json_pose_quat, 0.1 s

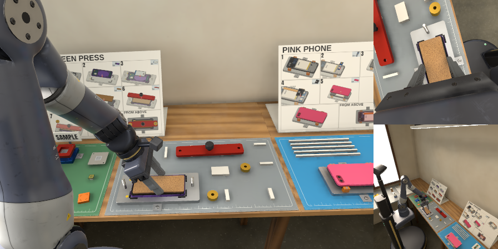R 306 -203 36, -9 -43 -90, -98 20 0, 57. Base. Camera -196 -207 596, 79 -13 -60, -20 -98 -4
{"arm": {"position": [0.306, -0.203, 0.036], "rotation": [0.175, 0.618, -0.753, 0.141], "gripper": 0.057}, "base": [0.000, 0.000, 0.000]}

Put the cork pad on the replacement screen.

{"arm": {"position": [0.305, -0.203, 0.036], "gripper": 0.072}}
